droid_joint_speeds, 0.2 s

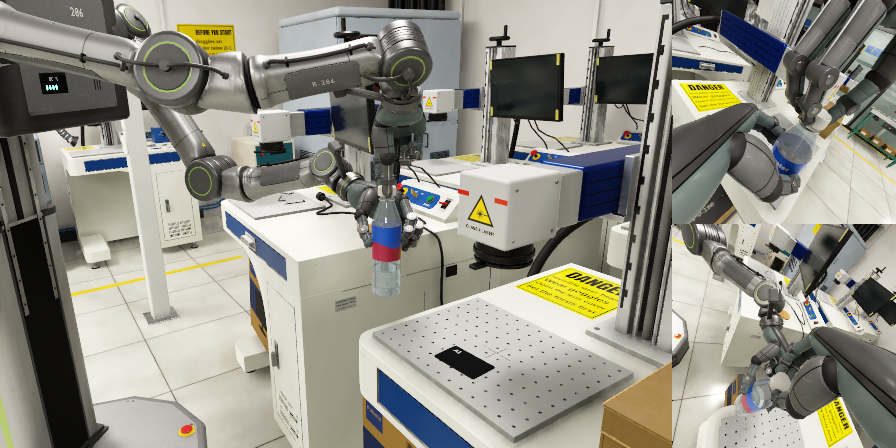R joints 72 6 30 51 -95 -83, 789 -37 1037, 0 0 -100, -18 98 0, 24, tips 18 35 147, 28 76 149, 7 76 148, -12 48 76, -25 46 68. L joints 32 -5 72 34 -46 32, 790 -37 935, 14 -85 -51, -98 -17 1, 46, tips 18 -22 148, 28 -85 149, 8 -87 149, -12 -51 67, -26 -50 61. Torso joints 824. Camera 907 -909 1236, -23 93 -29, 97 23 -3

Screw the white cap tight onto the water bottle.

[-0.30, -0.01, 0.67, -0.09, 0.01, 0.65, 0.93, 0.001, 0.010, -0.005, 0.000, -0.009, -0.004, 0.000, -0.009, -0.004, 0.000, 0.000, -0.015, 0.003, 0.005, -0.014, 0.00, 0.00, 0.00, 0.00, 0.00, 0.00, 0.72, 0.000, 0.000, 0.000, 0.000, 0.000, 0.000, 0.000, 0.000, 0.000, 0.000, 0.000, 0.000, 0.000, 0.000, 0.000, 0.000]
